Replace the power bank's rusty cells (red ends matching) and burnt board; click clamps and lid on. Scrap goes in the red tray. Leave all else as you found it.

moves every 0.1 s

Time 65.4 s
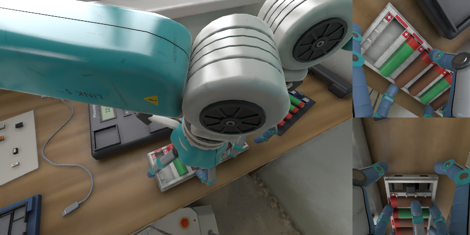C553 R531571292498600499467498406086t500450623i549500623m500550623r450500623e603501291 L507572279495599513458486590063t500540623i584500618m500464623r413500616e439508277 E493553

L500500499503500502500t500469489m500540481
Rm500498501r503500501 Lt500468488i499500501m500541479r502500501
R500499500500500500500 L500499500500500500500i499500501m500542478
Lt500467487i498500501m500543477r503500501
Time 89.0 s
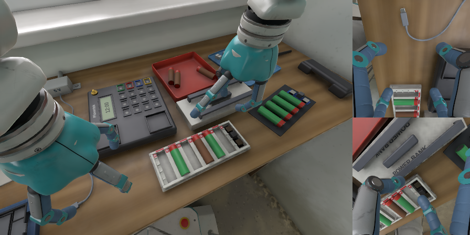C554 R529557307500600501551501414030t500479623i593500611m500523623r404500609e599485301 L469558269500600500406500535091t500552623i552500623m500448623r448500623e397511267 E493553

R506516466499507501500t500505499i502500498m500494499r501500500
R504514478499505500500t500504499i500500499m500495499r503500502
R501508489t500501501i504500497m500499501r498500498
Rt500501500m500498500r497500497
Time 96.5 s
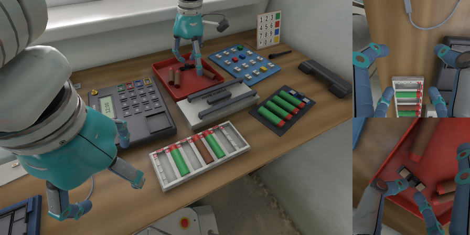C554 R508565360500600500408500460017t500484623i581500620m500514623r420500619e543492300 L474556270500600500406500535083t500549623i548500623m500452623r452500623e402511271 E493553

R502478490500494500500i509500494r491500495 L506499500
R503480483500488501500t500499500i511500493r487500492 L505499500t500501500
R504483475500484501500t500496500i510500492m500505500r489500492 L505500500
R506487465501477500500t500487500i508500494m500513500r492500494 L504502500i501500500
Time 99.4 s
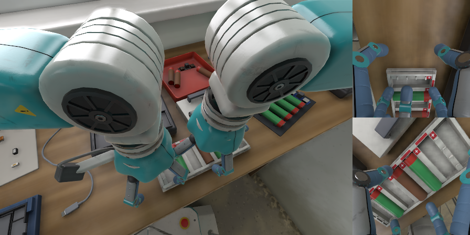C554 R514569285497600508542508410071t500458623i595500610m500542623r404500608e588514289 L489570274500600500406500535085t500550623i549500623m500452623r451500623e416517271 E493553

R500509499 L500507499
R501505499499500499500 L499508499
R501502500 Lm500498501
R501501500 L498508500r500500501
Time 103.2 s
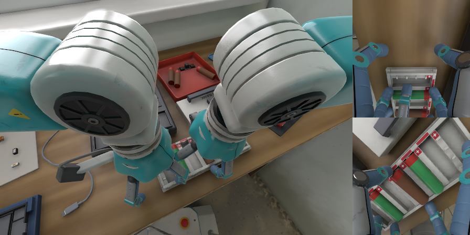C554 R514570285493599515542516411069t500458622i585500617m500540623r420500620e589515287 L489570274503600501407503536087t500550623i549500623m500450623r450500623e415517270 E493553

R500499501499500500500
R500499501498500499500 Lm500502500
R500499501498500499500
R500498501497500499500t500501500m500499500
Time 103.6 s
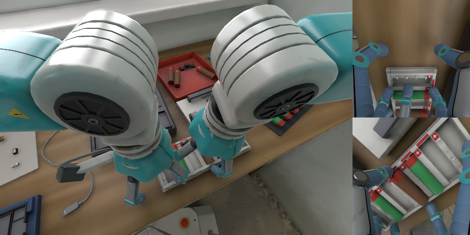C554 R514570285494599512542514410070t500458623i585500617m500542623r420500620e589515288 L489570274503600501407503536086t500550623i549500623m500450623r450500623e415517270 E493553

R499498502495500498500i504500498m500501500r494500497
R499498502495500497500i507500495r490500494
R499498501495500498500t500503501i510500492m500497500r484500489
R500498501497500499500t500504501m500499500
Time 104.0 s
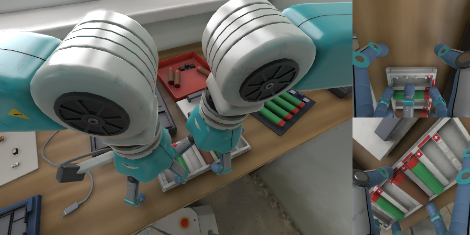C554 R514570286497600506542507410070t500459623i590500614m500542623r414500616e587514289 L489570274503600501407503536086t500550623i549500623m500451623r450500623e415517270 E493553

R500499500499500499500t500505501
Rt500505500m500501500
Rt500506500 Lm500500499
Rt500504499m500494499r500500499
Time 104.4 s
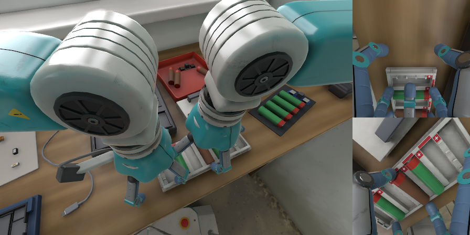C554 R514570286498600504542505409065t500464624i592500612m500542623r405500609e587513289 L489570274503600501407503536085t500550623i549500623m500451623r450500623e415517270 E493553

Rt500507498i502500499m500488498r502500501 Lm500499500
Rt500508497i498500501m500483497r505500504
Rt500509497i496500503r505500504
Rt500511497i495500504m500486497r504500503
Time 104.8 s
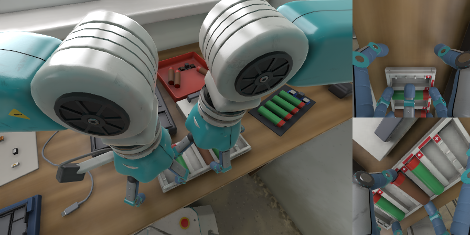C554 R514570286498600504542504409060t500465623i590500613m500538623r411500615e587513289 L489570274503600501407503536086t500550623i549500623m500451623r450500623e415517270 E493553

Ri494500504r503500502
Rr502500501 L500497499t500503500i503500500m500497500r498500500
R500499500i496500503 L500493499
R500498500i495500503m500485497r499500499 L494489499t500502500
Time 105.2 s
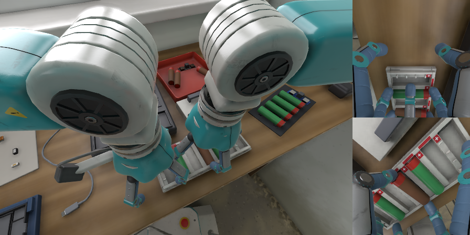C554 R514570286498600504542504409060t500465623i585500617m500538623r418500619e587513289 L489569274503600501407503536090t500551623i551500623m500449623r449500623e415517271 E493553

R500496499 L483485496500500501500m500499500
R501493499t500510498i498500501r497500498 L469483493r499500500
R501489500i498500501 L455484490500500501500
R505485502 L447486487499500502500
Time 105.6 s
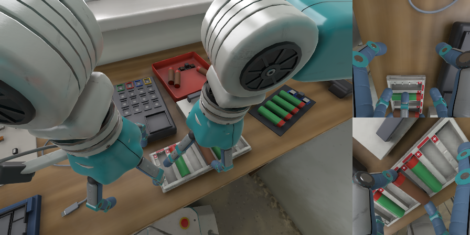C554 R514567286498600504542504410060t500465623i581500620m500538623r419500620e587513290 L477563272502600501407502536091t500552623i552500623m500448623r448500623e403514269 E493553

R514480507 L446487487499500502500
R520477516500499500500 L453488489e455480483
R518476528499496499500 L465491491499500502500
R511479540499493499500 L479494495
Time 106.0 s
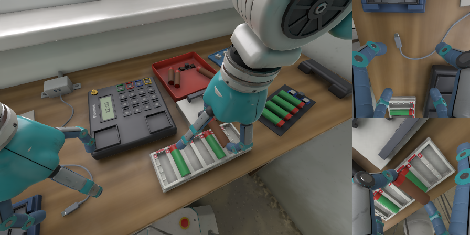C553 R521559293499600504545504411059t500465623i580500620m500538623r418500620e594505293 L457558267500600500407500536091t500552623i552500623m500448623r448500623e385507262 E493553

R502485550499490499500 L491497498
R496491555499489499500e490482514
R493496557498489499500e483486513
R493498558499488499500e479487513
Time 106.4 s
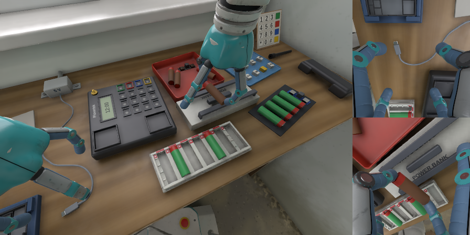C554 R520555316500600501558501418060t500465623i580500620m500538623r418500620e591497299 L454558267499600499407499536091t500552623i552500623m500448623r448500623e383506261 E493553

R494500558499488499500
R494504555499489499500
R495511549499490499500
R497519537500492499500
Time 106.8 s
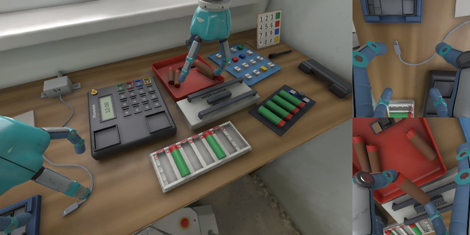C554 R517557339501600498570498429060t500465623i580500620m500538623r418500620e579493304 L454558267499600499407499536091t500552623i552500623m500448623r448500623e383506261 E493553

R499525521500495499500
R500524508
R501517502501499500500
R501509500
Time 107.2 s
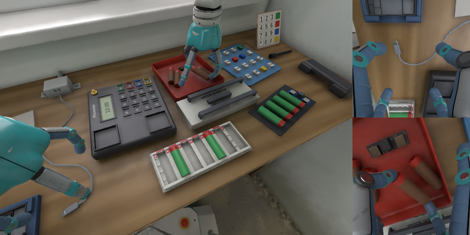C554 R517567345502600498574497432060t500465623i580500620m500538623r418500619e572496303 L455558267499600499407499536091t500552623i552500623m500448623r448500623e383506261 E493553

R500503499
hold
hold
hold
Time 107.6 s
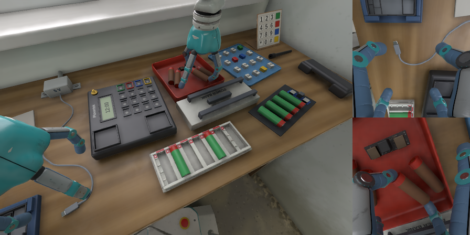C554 R517568345501600499574498432060t500465623i580500620m500538623r418500619e572496303 L455558267499600499407499536091t500552623i552500623m500448623r448500623e383506261 E493553

R501500500t500509497i498500501m500486497
R501501500t500508498m500488498
R500502499t500507498m500489498
R499502499t500505499m500492499
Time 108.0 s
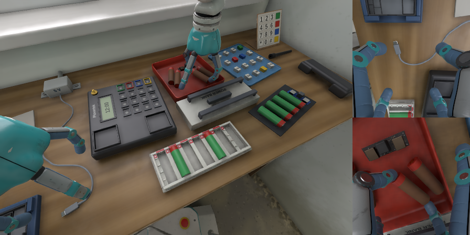C554 R517569345502600499574498432060t500465623i579500621m500538623r418500619e571497303 L455558267499600499407499536091t500552623i552500623m500448623r448500623e383506261 E493553

Rt500502500i501500500m500497500r499500500
R500499499t500499500m500501500
Rt500498500m500502500
Rt500497500m500503500
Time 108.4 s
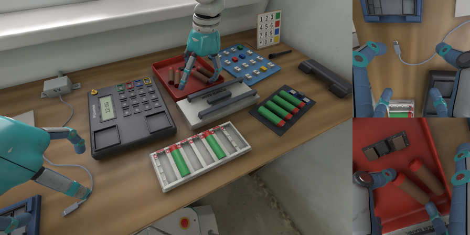C554 R517570345502600499574498432064t500463623i580500621m500540623r417500619e571497302 L455558267499600499407499536091t500552623i552500623m500448623r448500623e383506261 E493553

Rt500497500m500503500r501500501
Rt500496500i504500498m500502500r497500498
Ri510500493m500501500r492500494
Rm500499500r493500495
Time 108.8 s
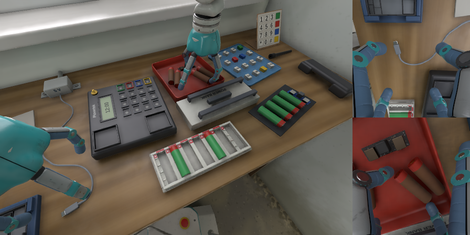C554 R517570345501600499574498432069t500459623i584500618m500542623r414500616e571497302 L455558267499600499407499536091t500552623i552500623m500448623r448500623e383506261 E493553

R500496499i508500494r492500494
R500491499t500499500i511500492r492500494
R500483499i511500491
R502478498r496500496
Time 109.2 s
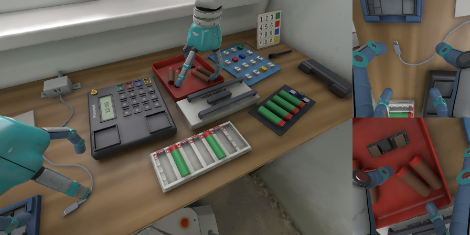C554 R517566345501600499574498432069t500459623i591500613m500541623r406500611e572495303 L455558267499600499407499536091t500552623i552500623m500448623r448500623e383506261 E493553

R509475492500501500500r498500498
R518476483500503500500t500498500m500502500
R529482473500504501500i503500497
R536489466500505501500
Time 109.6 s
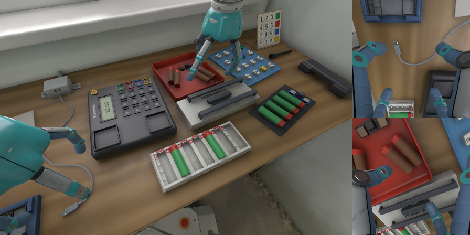C554 R526557336501600499571499429072t500457623i594500610m500543623r404500609e586493303 L455558267499600499407499536091t500552623i552500623m500448623r448500623e383506261 E493553

R541494462500505500500
R541497461500505500500
R541499461500505501500i503500497
R541501461500505501500
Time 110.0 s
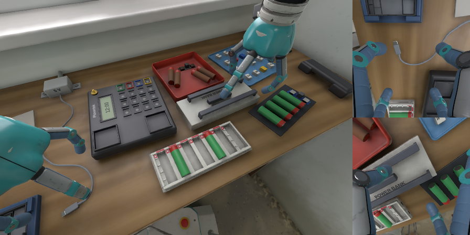C554 R544556320500600500565500424073t500457623i594500610m500543623r404500609e608492294 L455558267499600499407499536091t500552623i552500623m500448623r448500623e383506261 E493553

R539506464500504500500
R534512468500504500500
R526514476500504500500
R517513484
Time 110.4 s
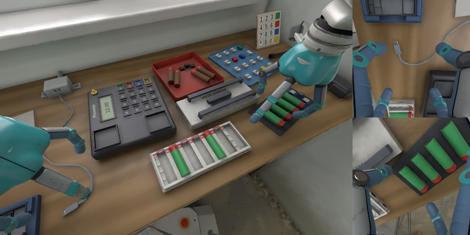C553 R556561309500600501560501420073t500457623i594500610m500543623r404500609e622492283 L454558267499600499407499536091t500552623i552500623m500448623r448500623e383506261 E493553

R508508492500501500500
hold
hold
hold
R499502500
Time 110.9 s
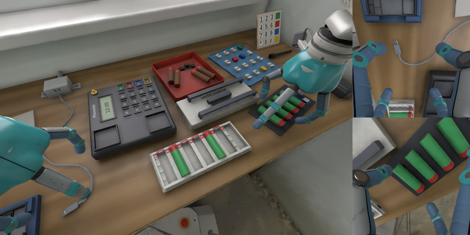C554 R558563307500600500560501420073t500457623i594500610m500543623r404500609e624492281 L455558267499600499407499536091t500552623i552500623m500448623r448500623e383506261 E493553

R498506500
R498511500499499500500
R498512500
R498510500
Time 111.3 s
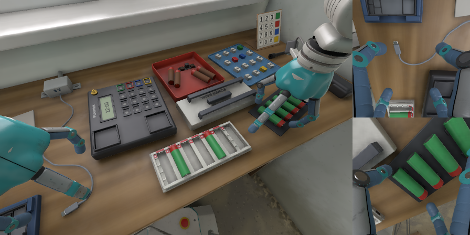C554 R557568307500600499560500420073t500457623i594500610m500543623r404500609e622494281 L455558267499600499407499536091t500552623i552500623m500448623r448500623e383506261 E493553

R499507499
R500504499
hold
hold
Rt500504500i502500498m500496500
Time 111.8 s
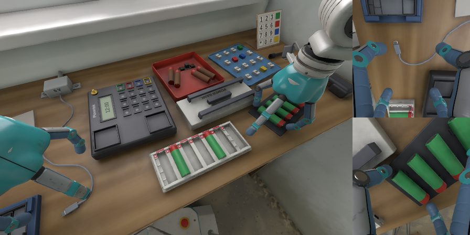C554 R557570307500600500560500420073t500457623i594500610m500543623r404500609e622496281 L455558267499600499407499536091t500552623i552500623m500448623r448500623e383506261 E493553

Rt500512500m500488500
Rt500512500m500488500
Rt500502500m500498500
Rt500504498i501500499m500493498r501500501
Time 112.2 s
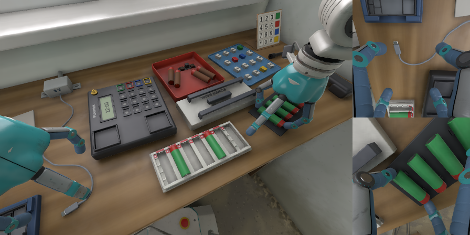C554 R557570307500600500560500420061t500464624i594500611m500538624r404500609e622496281 L455558267499600499407499536091t500552623i552500623m500448623r448500623e383506261 E493553

Rt500507497i499500501m500487496r505500504
Rt500510497i496500503m500485496
Rt500511498i495500504r505500504
Ri494500504r505500504
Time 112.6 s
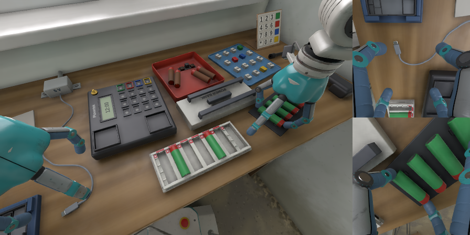C554 R557570307500600500560500420059t500464623i590500614m500536623r409500613e622496281 L455558267499600499407499536091t500552623i552500623m500448623r448500623e383506261 E493553

Rt500510498i494500504r505500504
Rm500486497r506500504
R500498499i495500503r506500504
R500492499i495500503r506500504
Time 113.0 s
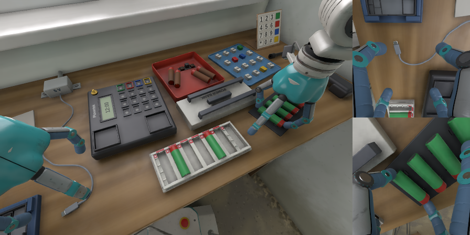C554 R557569307500600499560500420059t500464623i583500618m500537623r415500617e622496281 L455558267499600499407499536091t500552623i552500623m500448623r448500623e383506261 E493553

R499486499500502500500r506500503
R495478498500509500500i496500502r505500503
R490472495500518500500
R481473491500532500500r504500502
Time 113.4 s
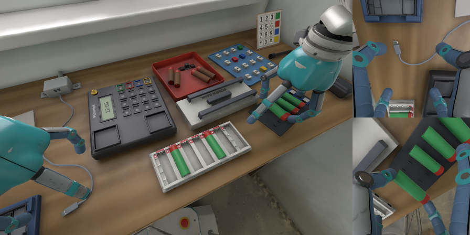C554 R554560306500600500544500410059t500464623i579500620m500537623r421500620e622493282 L455558267499600499407499536091t500552623i552500623m500448623r448500623e383506261 E493553

R473479487500543500500i498500501r502500501
R468488483500549500500
R466494482500552500500
R464497482500553500500
